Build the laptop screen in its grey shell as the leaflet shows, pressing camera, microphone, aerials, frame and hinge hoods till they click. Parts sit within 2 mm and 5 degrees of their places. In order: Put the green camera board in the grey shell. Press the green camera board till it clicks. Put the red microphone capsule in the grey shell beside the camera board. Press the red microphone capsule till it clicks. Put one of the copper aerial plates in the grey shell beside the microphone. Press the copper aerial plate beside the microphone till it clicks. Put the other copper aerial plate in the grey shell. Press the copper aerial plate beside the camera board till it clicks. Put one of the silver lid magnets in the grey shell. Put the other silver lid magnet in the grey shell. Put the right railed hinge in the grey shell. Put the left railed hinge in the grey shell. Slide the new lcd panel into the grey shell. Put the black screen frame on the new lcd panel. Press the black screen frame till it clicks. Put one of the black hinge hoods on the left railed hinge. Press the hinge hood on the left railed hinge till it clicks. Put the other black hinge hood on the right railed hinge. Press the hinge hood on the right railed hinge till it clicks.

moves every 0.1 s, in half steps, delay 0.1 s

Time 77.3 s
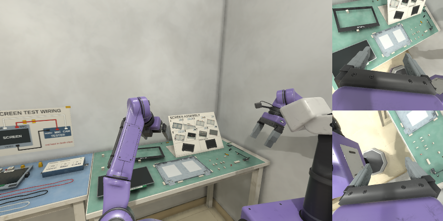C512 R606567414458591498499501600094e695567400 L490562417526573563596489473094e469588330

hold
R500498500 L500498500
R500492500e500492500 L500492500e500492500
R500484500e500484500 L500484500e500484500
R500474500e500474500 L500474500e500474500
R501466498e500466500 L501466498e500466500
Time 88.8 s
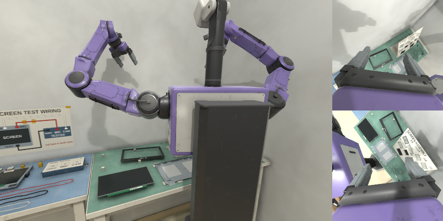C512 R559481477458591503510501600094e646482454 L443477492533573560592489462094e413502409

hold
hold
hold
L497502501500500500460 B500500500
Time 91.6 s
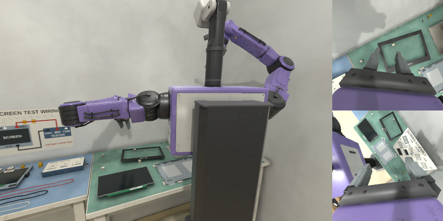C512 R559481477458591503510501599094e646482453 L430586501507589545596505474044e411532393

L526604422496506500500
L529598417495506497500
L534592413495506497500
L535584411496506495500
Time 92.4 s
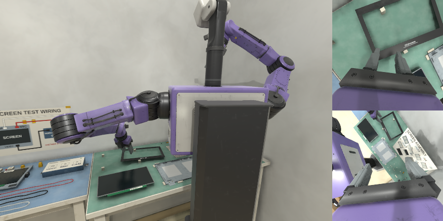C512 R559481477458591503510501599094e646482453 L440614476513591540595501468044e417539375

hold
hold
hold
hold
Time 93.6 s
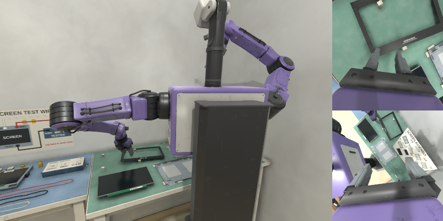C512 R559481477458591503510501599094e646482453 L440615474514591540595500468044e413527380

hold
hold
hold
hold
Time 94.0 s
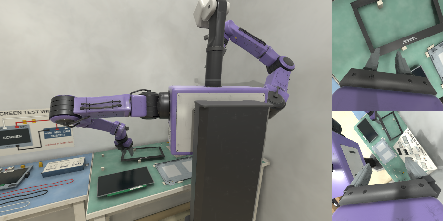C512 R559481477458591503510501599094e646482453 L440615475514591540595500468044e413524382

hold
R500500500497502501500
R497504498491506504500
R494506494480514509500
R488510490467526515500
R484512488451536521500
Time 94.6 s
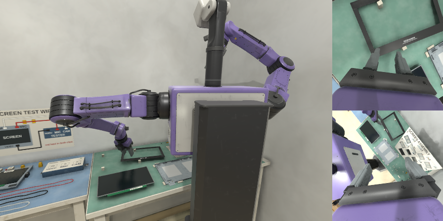C512 R558482476454589498517511598094e647483453 L440615474514591540595500468044e413524382

R480512487435548525500
R476508489418558529500
R473502495403566531500e534544503
R471494505385574532500e538552500
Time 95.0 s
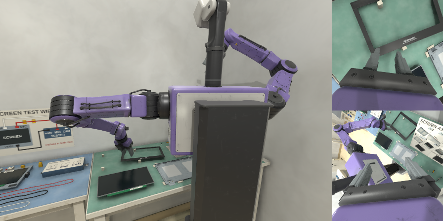C512 R554483474437575479540554574094e651488453 L440615474514591540595500468044e413524382

R473486521366578531500e540556497
R478478543350582531500e544560490 L502500501
R488474568335584528500e545560486
R500478597321582529500e546564480
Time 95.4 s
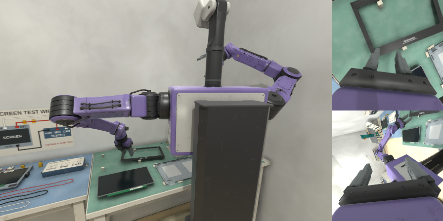C512 R550480480413537467542590488094e658497452 L440615475514591540595500468044e413524382

R519490628307578532500e546564472
R539510655297574537500e547568466
R563540677291572543500e545562460
R588578690288568550500e543562454
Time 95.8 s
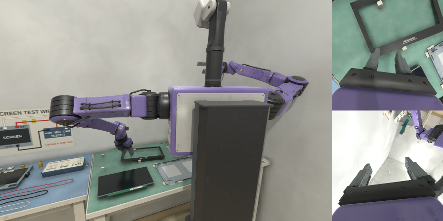C512 R554481503400492496502520402094e666508447 L440615475514591540595500468044e413524382

R611622691287566559500e539558449
R631664678290566570500e538558444
R647706652297568577500
R656738616308572582500
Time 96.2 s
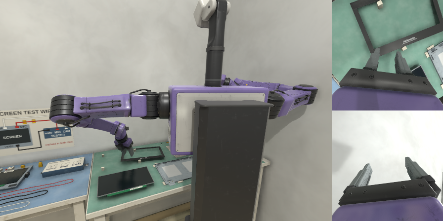C512 R575505534416486552486412454094e672517439 L441615475514591540595500468044e413524382

R659762575321578585500
R657772529333582584500
R649770485348586579500
R636754449362588571500
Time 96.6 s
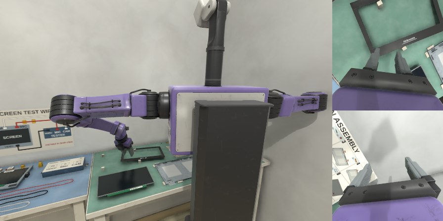C512 R601549543447524581535419546094e676524428 L441615475514591540595500468044e413524383

R620730422379588563500
R601704403395584554500
R584672397411576543500
R567640398425566533500
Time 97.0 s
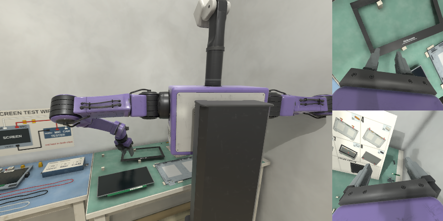C512 R620586528471562573581475553094e677526420 L441615475514591540595500468044e413524383

R551606412442554525500
R535576430457540515500
R522546455473526509500
R511522476
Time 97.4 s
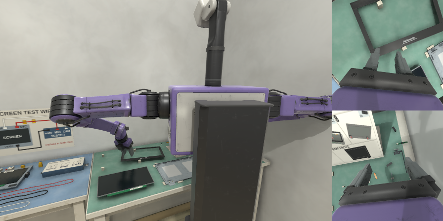C512 R627601515481578559594499533094e678526416 L441615475514591540595500468044e413524383

hold
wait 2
R499500502500500500500
hold
R501504510498500499472
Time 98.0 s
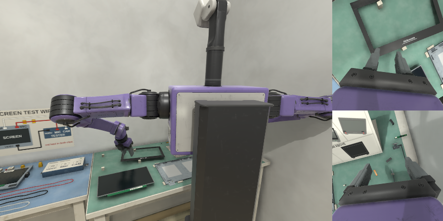C512 R627602514482580557595500531094e678526416 L441615475514591540595500468044e413524383

R505512529
R509526558496498500500
R512540586492496497500
R514550606490494496500
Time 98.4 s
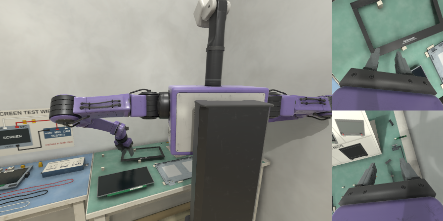C512 R628604520482581556595500531066e677527425 L440615474514591540595500468044e413524383

R514554616490494496500
R516554617490494496500
R517550615490494496500
R515546607492494497500
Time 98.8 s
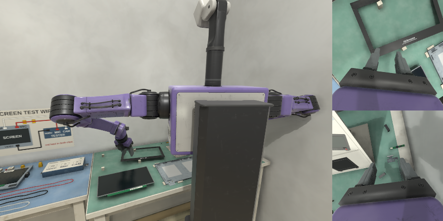C512 R631614539481584550594500535066e669529445 L441615475514591540595500468044e413524383

R512540590495496497500
R508534569495496497500
R508530548
R506522532
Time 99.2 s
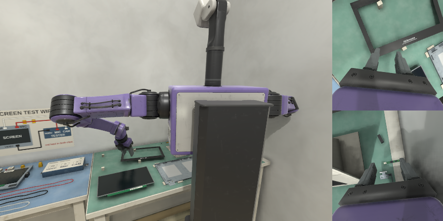C512 R632621554481587546593501537066e659533457 L440615475514591540595500468044e413524383

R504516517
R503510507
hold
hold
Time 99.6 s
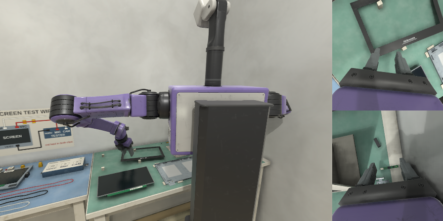C512 R633623557481587545593500538066e657535459 L441615475514591540595500468044e413524383

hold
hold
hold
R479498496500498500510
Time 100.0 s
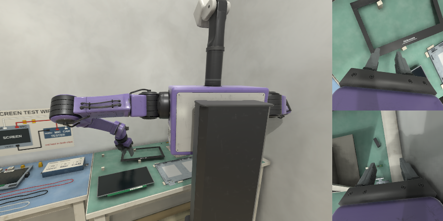C512 R633623557481587546593500538066e657535459 L440615475514591540595500468044e413524383

R460496491
R459496493
R477500495
hold
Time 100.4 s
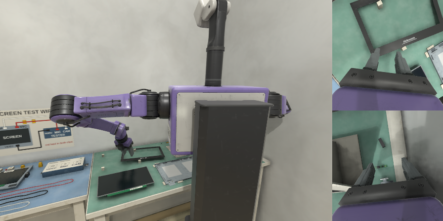C512 R628623556481587546592500539076e657534460 L440615475514591540595500468044e413524383

hold
hold
hold
hold
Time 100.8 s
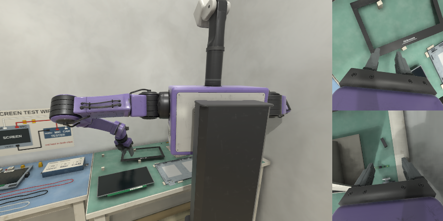C512 R628623556481587546592500539076e657534460 L441615475514591540595500468044e413524383

R487500499497500498490
R474502496493500496500
R462502493492502495500
R462500493492502495500
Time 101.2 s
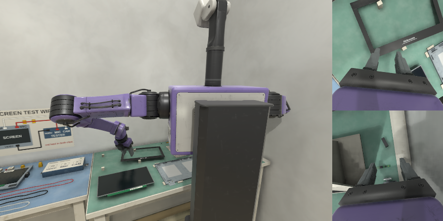C512 R625624555482588544592500538066e655534461 L441615475514591540595500468044e413524383

R470500495
R485500498496500500500
R494500498
hold
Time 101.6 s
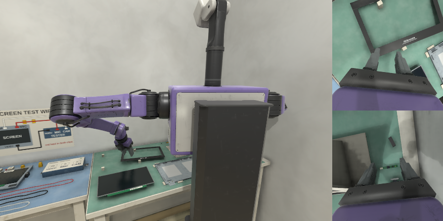C512 R620624555484590541593500538066e653533463 L440615475514591540595500468044e413524383

hold
hold
hold
R500514500
R500528500
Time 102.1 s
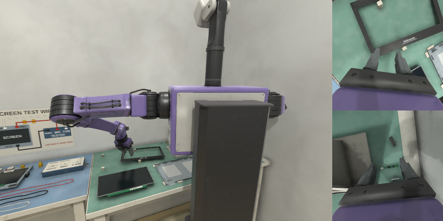C512 R620623555484590540593500538066e653533463 L440615475514591540595500468044e413524383

R500536500
R500530500
R500520500
R498514499
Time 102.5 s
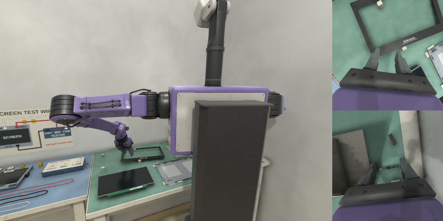C512 R620629555483590540593500538066e652536464 L441615475514591540595500468044e413524383

hold
hold
hold
R500502500500498500493
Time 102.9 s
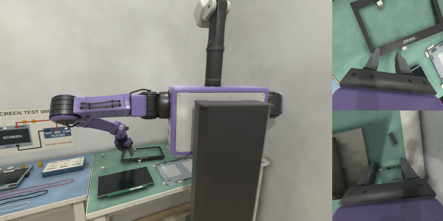C512 R620630554483590540593500538066e651536464 L440615475514591540595500468044e413524383

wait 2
R500502500500500500496
hold
R500496500
R500488500
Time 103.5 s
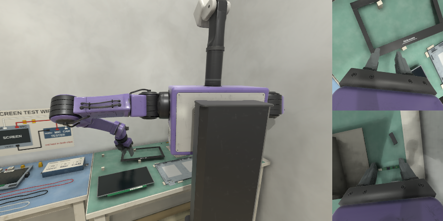C512 R620630554483590540592500539061e651536464 L441615475514591540595500468044e413524383

R500474500
R500462500
R500466500
R500474500
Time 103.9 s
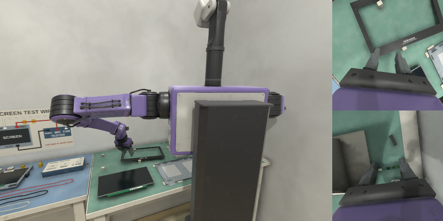C512 R620625555483590541592500539061e653534463 L441615475514591540595500468044e413524383

hold
hold
hold
R514492478
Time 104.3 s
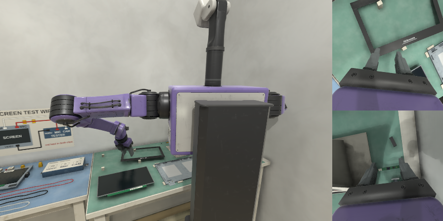C512 R620623554483590540592500539061e654533463 L441615475514591540595500468044e413524383

R528486452
R544480416
R549482393
R547484378
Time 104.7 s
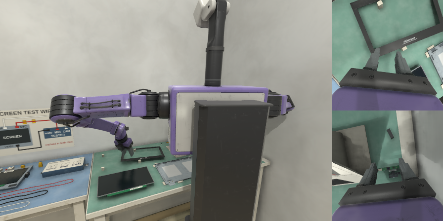C512 R626621543484590541592499538061e663529454 L440615475514591540595500468044e413524383

R538486377
R507488388
R470492401
R427494418
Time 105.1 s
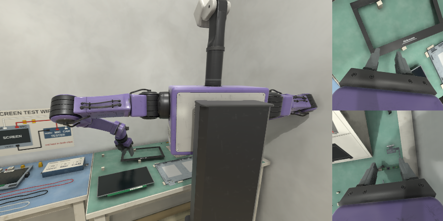C512 R629618524483590541592500539061e672527438 L441615475514591540595500468044e413524383

R402496431
R399494450
R409494464
R406494469
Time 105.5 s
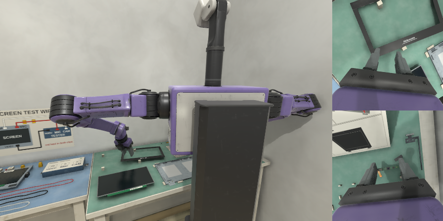C512 R613617514483590541592500538061e672527438 L440615475514591540595500468044e413524383

R394494466
R380492462
R374492460e461514565
R374492460
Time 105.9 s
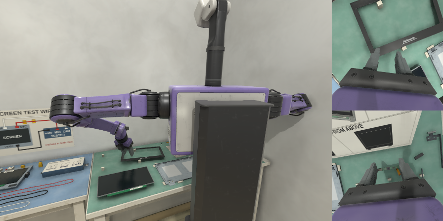C512 R594616508483590540592500539061e667527448 L441615475514591540595500468044e413524383

R374494460500502500500
R375494459
R375498459
R375498459
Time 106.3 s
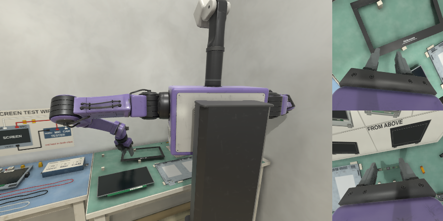C512 R573615501484590541593500538061e656530461 L441615475514591540595500468044e413524382

R374500460
R374502460
R374504460
R375506461
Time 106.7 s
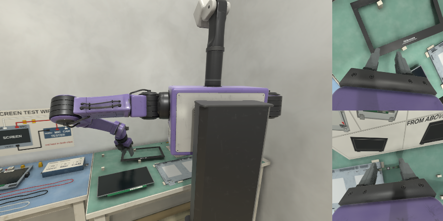C512 R552616495484590541593500537061e638534474 L440615475514591540595500468044e413524382

R376512460
R376518460
R381522460
R397524465
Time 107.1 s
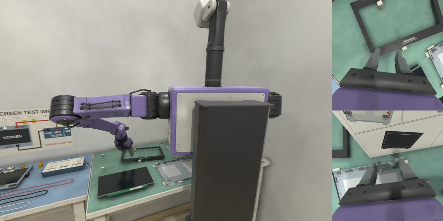C512 R531619488484590540593499537061e616539480 L440615475514591540595500468044e413524382

R414524471
R433524479
R449522484
R469522490
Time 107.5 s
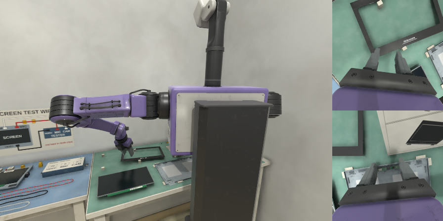C512 R517623484484590541593500537061e603543479 L440615475514591540595500468044e413524382

R483522494
R495518497
R498512499
hold
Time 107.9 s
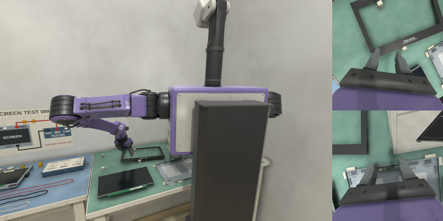C512 R515626483484590541593500538061e600545478 L440615475514591540595500468044e413524382

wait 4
R502500501500502500500
hold
hold
hold
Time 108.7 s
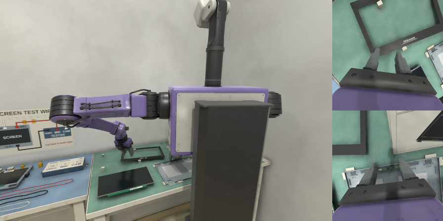C512 R515626483484590541593500537061e600546478 L440615475514591540595500468044e413524382

R500506500
R500512500
R500516500
R500512500
hold
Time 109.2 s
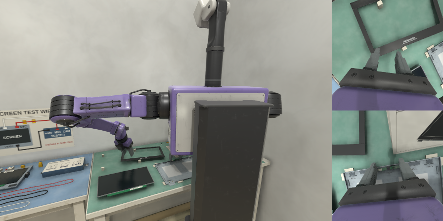C512 R515628484484590541593500537061e600547478 L440615475514591540595500468044e413524382

R500502500502500501510
R500502500500500500504
R500500500
R500490500500500500500
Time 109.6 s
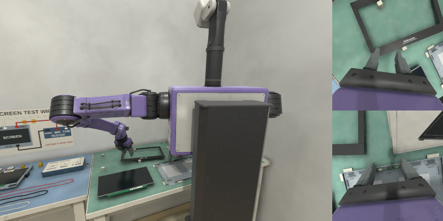C512 R515629483484590541593500537065e600547478 L440615475514591540595500468044e413524382

R500484500
R500484500
hold
hold
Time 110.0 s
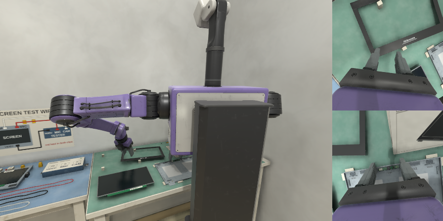C512 R515627484484590541593500537065e600546478 L440615475514591540595500468044e413524382

hold
R500500500500500500460
R500500500500500500460
R500500500500500500460
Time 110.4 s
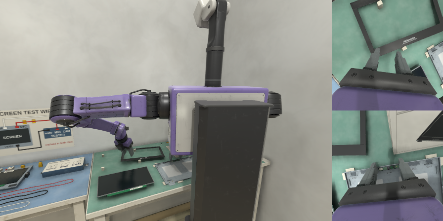C512 R515626484484590541593500537029e600546478 L440615475514591540595500468044e413524382

R500500500500500500471
hold
hold
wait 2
R500504500e502510497
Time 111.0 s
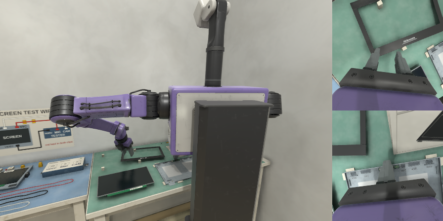C512 R515626484484590541593500537000e600546478 L440615475514591540595500468044e413524382

R500510500
R502514501
R502514501
R502514501
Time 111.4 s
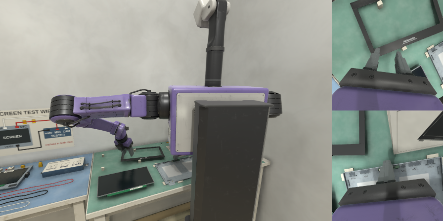C512 R515628484484590541593500537000e600548478 L440615475514591540595500468044e413524382

R500516500
hold
R502516501
R502514501
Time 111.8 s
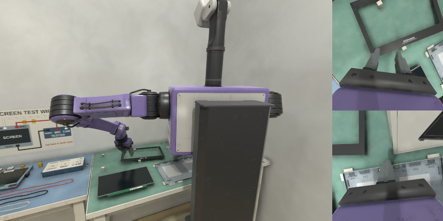C512 R515628484484589542593500537000e600548477 L441615474514591540595500468044e413524383

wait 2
R502490501 L499500502
R506468502
R529450511495490497500
R558442520490480496500
R589450528487468494500
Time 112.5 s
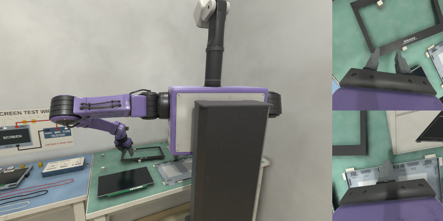C512 R517623484483590540592500539000e606543479 L440615475514591540595500468044e413524382

R609460529487462494530
R621472522488458493500
R627482512490458494500
R629488499492458495500
